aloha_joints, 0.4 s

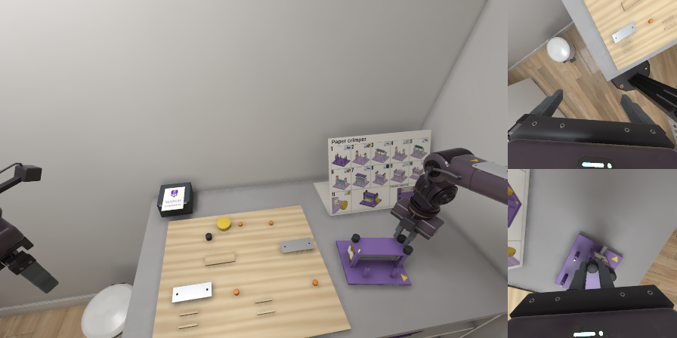R joints 80 82 -102 73 -68 5 158, 391 -593 116, 0 0 -100, -97 -25 0, 21. L joints 145 46 -140 111 -73 31 98, 453 270 351, 0 0 -100, -71 -70 0, 110. Torso joints 878. Base. Camera 136 -30 740, 73 -25 -64, -32 -95 0
[2.530, 0.804, -2.439, 1.935, -1.267, 0.538, 1.707, 1.00, 1.398, 1.429, -1.785, 1.275, -1.194, 0.081, 2.754, 0.19, 0.878, 0.000, 0.000, 0.000]

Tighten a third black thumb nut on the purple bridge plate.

[2.530, 0.804, -2.438, 1.935, -1.267, 0.539, 1.707, 1.00, 1.397, 1.425, -1.784, 1.273, -1.195, 0.082, 2.765, 0.32, 0.878, 0.000, 0.000, 0.000]
